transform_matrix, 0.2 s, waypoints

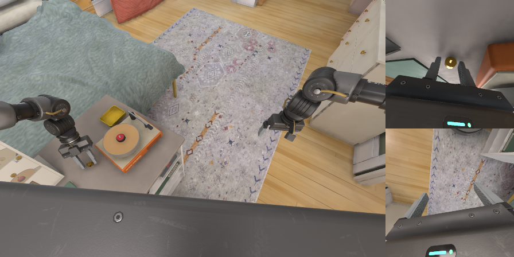R 482 -299 136, 1 -1 -100, 0 100 -1, 110. L 322 511 21, -46 -29 -84, 53 -85 0, 42. Base. Camera 117 37 755, 51 2 -86, 8 -100 2
right matrix: -1.000 0.000 0.007 0.482 0.000 1.000 -0.007 -0.299 -0.007 -0.007 -1.000 0.136; gripper: 0.110
left matrix: 0.716 0.529 -0.457 0.322 0.444 -0.849 -0.287 0.511 -0.539 0.003 -0.842 0.021; gripper: 0.042
base: 0.000 0.000 0.000

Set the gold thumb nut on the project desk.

left matrix: 0.695 0.527 -0.489 0.326 0.431 -0.850 -0.303 0.511 -0.575 -0.001 -0.818 0.020
